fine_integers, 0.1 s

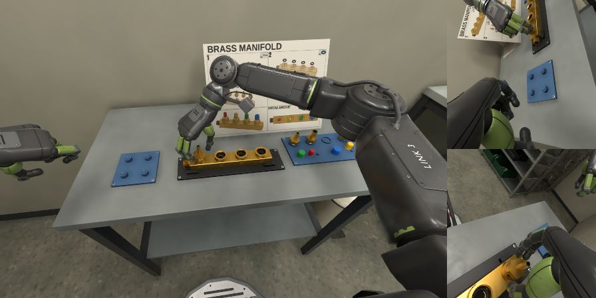R 459 18 954, -1 0 -100, -47 88 0, 43, tips 15 18 124, 24 75 125, 7 76 125, -10 40 66, -21 39 60. L 389 327 1021, 32 19 -93, -50 86 1, 22, tips 17 -21 106, 17 -73 107, 6 -43 74, -10 -40 66, -21 -39 60. Base. Head -7 47. Camera 101 -8 1347, 67 -8 -74, -12 -99 0
45863,1778,95357,7625,-30430,-50,4257,1502,1765,12378,2354,7490,12513,650,7553,12494,-992,4015,6610,-2133,3903,5964,38887,32704,102135,-7224,26730,1477,2168,1677,-2122,10622,1658,-7258,10741,643,-4321,7442,-974,-4010,6597,-2102,-3945,5979,0,0,0,-1221,8255

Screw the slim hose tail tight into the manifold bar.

45884,1806,95244,14180,-28049,24,4243,1514,1774,12380,2352,7484,12514,669,7625,12528,-994,4015,6572,-2061,3913,5882,38885,32731,102105,-7222,26734,1469,2187,1670,-2123,10616,1679,-7280,10731,646,-4327,7372,-979,-4005,6588,-2077,-3947,5994,-9,-16,-1,-1232,8251
